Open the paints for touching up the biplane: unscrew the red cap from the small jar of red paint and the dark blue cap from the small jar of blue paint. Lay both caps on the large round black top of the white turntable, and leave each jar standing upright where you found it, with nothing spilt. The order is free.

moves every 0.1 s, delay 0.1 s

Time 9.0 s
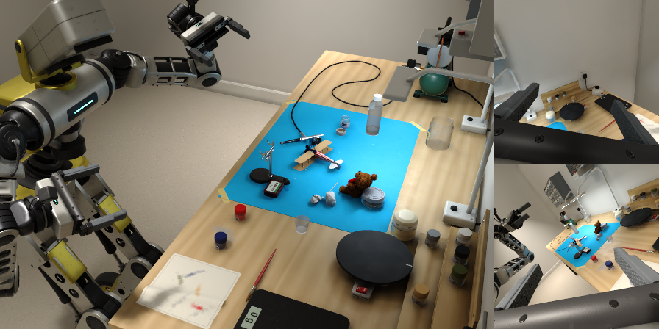C535 R435671462576512564556538426110e367726455 L491634557561507421425538445110e468688642

hold
R500502500 L500502500
R500507500e500507500 L500507500e500507500
R500513500e500514499 L500513500e501513499
R500519500e500519499 L500519500e501519499
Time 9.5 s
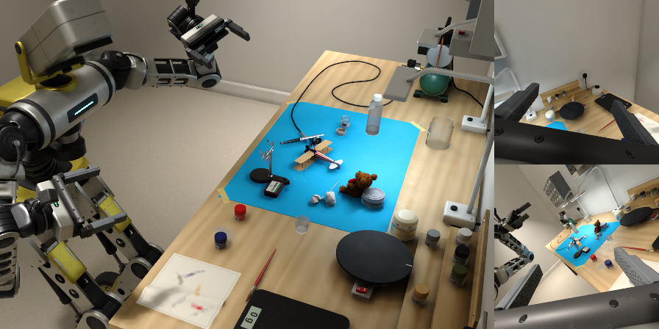C535 R435673463576512564556538426110e367727455 L491636557561507421425538445110e468689643

R500523500e500522502 L500523500e499523501
R500526500e499524504 L500527500e497525503
R500524500e499522502 L500524500e498523502
R500521500e499520500 L500520500e500521500
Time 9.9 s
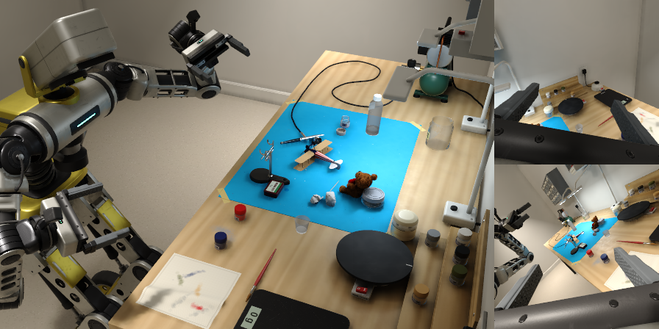C535 R435684462576512564556538426110e367737456 L491647557561507421425538445110e468699643

R500519500e500519500 L500519500e500519500
R500518500e500519499 L500519500e500518500
R500519500e500519499 L500519500e501519500
R500519500e500520499 L500519500e501519499
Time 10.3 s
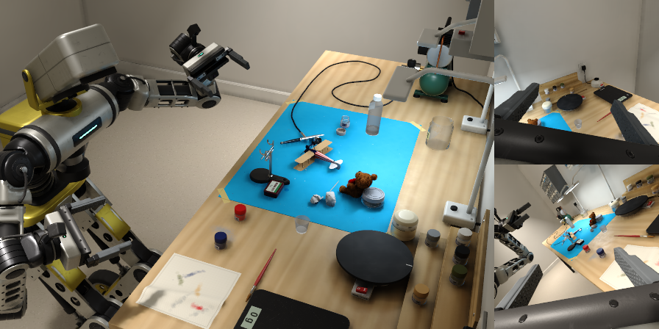C535 R435693462576512564556538426110e366746456 L491656557561507421425538445110e467708643

R500520500e500520500 L500520500e500521500
R500519500e501520500 L500520500e500520500
R500520500e500520500 L500520500e500520500
R500520500e500520500 L500520500e500520500
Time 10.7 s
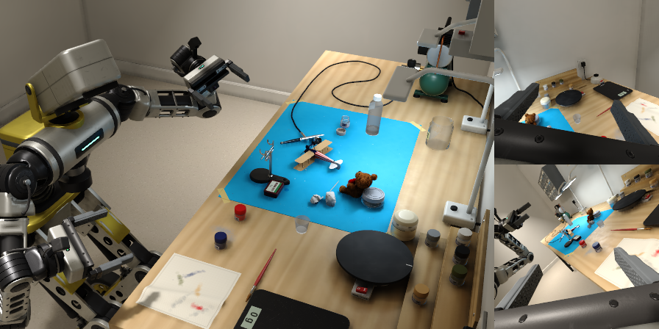C535 R435701462576512564556538426110e367755456 L491664557561507421425538445110e468717643

R500518500e500519499 L500518500e501518499
R500514500e502516496 L500514500e503515497
R500508500e502510496 L500508500e503509497
L500502500
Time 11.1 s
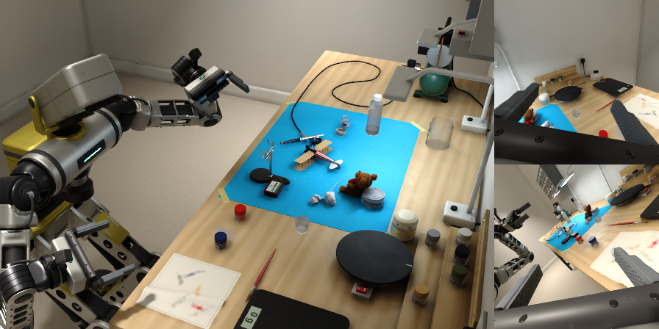C535 R435708462576512564556538426110e367763455 L491672557561507421425538445110e468725643

hold
hold
hold
hold
R504501505498501500460 L501504496505502501460
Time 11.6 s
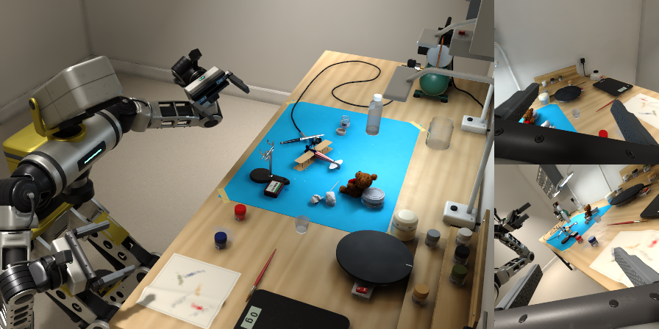C535 R435708462576512564556538426110e367764455 L491671557561507421425538445110e468725642

R509503511497502500460 L501509492511504503460
R514504517496502501460 L501512487514506504460
R517505520495503501475 L502515484516507505469
R519505523495503500500 L503517483517507505500
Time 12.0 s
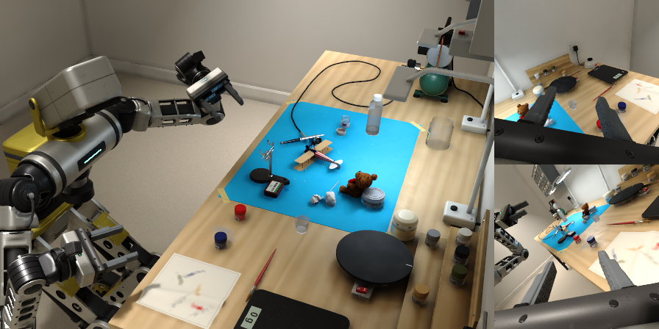C535 R440710468578516561554534423049e368764455 L492676552555523420420543457046e471721640

R520505525495503500500 L502517482517507505500
R521506526494503501500e510501503 L502517482517507505500
R521506526494503501500 L503517482517507504500
R521505526495504500500 L503517482516506504500
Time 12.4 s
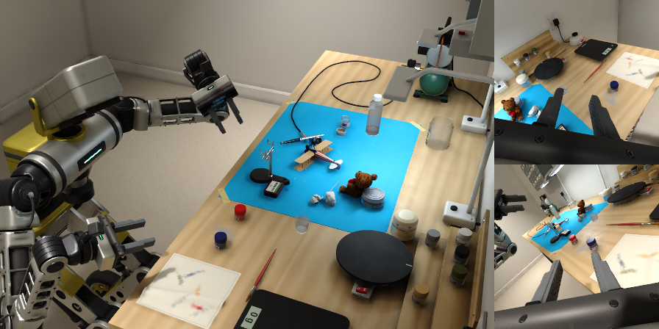C535 R449712479580521556550528418044e371764456 L493683545544547424413544478040e475715632

R521506526495504500500 L502517482516506505500
R521506526495503501500 L502517483517507505500
R522505526495503501500 L503517484517507505500
R522505526495503500500e523498505 L503516484517507504500
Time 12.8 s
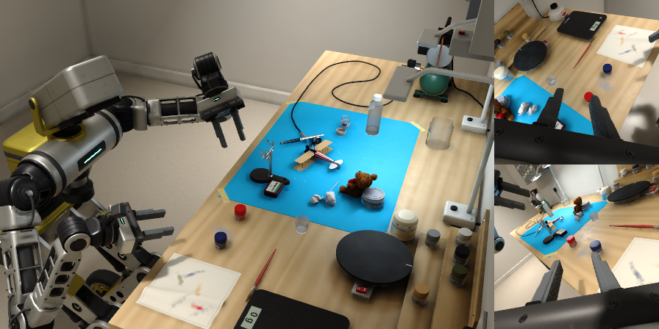C535 R458715491583526550545522413044e377763457 L494691537532569435409541498040e478709621

R521506526495503500500e524499508 L502516483517507504500e501479479
R521506525495503501500e524498509 L502517484517507505500e499473484
R521506525495503501500e525497510 L503516485516506505500e498476481
R522506525495503501500e525497512 L503516485516506504500e497478477
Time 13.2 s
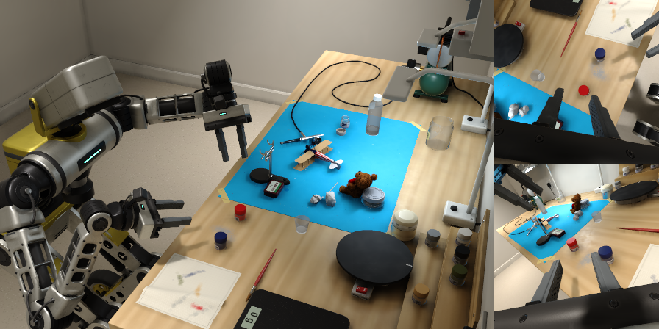C535 R467717503585530544541515410044e387762460 L495698530520586452407531518040e479699611

R522507524495503500500e525497514 L502517485517507504500e495477475
R522507524494503500500 L502517487517507505500e492476476
R523509523494503501500 L502518489516507505500e491477474
R521509519495503501500 L501517493516507504500e490481474
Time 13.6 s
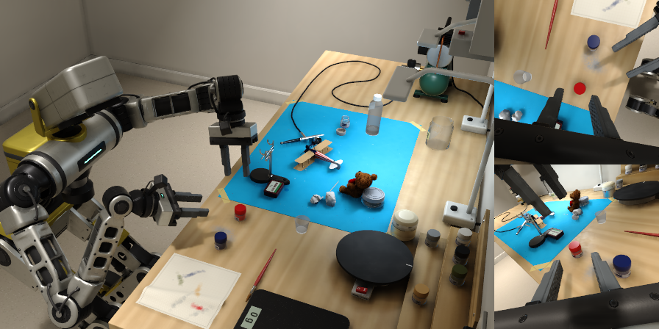C535 R477720514586534537537507407044e398761465 L497706524509596474407517534040e477689600

R519510513495503500500 L500517497516506504500e490485475
R515509508496503500500 L499514500514505504500e491488478
R511508504496502500500 L499510502512505503500e491491482
R506505502498501500500 L499505502507503501500
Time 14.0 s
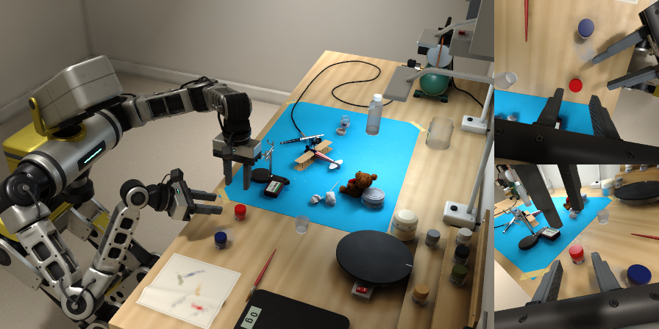C535 R485724519588537531533501405044e404760471 L496712523501600496410502544040e473682589

L500502501
R500500500 L501500501500500500500
L500500500
R501501500 L500500499500501500500
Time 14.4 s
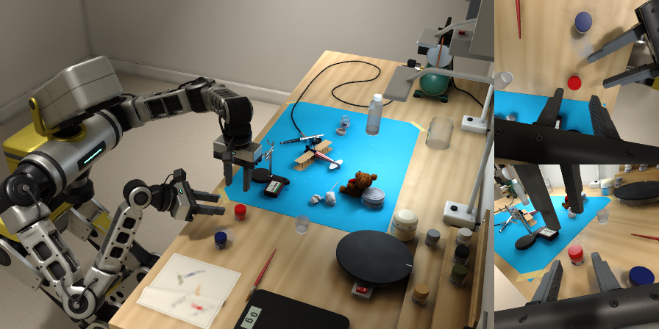C535 R486725519588537530532500405044e404760471 L497713523500600500411500546040e471681587

R506508502 L500502500500505500500e499497502
R511517505 L501504501500511500500e499495503
R518524509 L502505502500515500500e500498505
R524526511 L502507502500517500500
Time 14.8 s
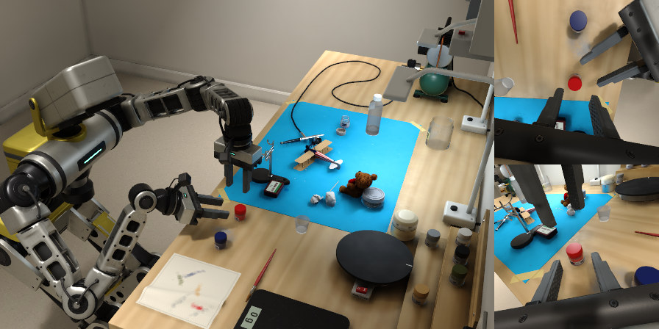C535 R489730521588537530532500405044e403762472 L497714523500600500417500556040e471680587

R524520510 L502509501500518500500
R520512507 L502509501500518500500
R512507504 L501509502500518500500
R504505501 L502508503500518500500
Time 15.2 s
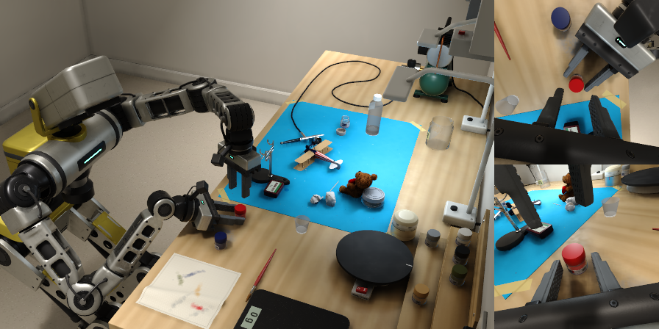C535 R499738525588537530532500405044e404763477 L497718524500600500435500576040e472682588

R501503500 L502507502500518500500
L501507501500517500500
L501505501500515500500
L502503501500513500500
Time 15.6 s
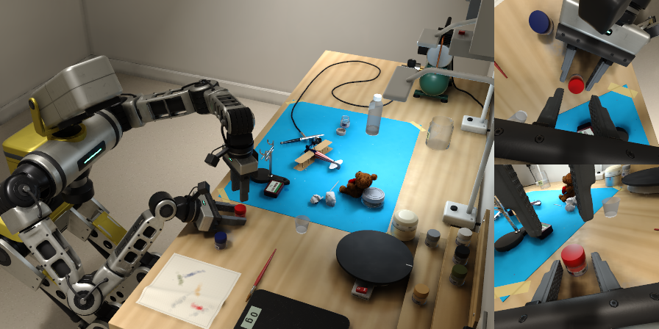C535 R499738525588537530532500405044e404764477 L498721525500600500458500591040e473684590

L501502500500508501500
hold
L500500500
hold
L500501500
L500509500
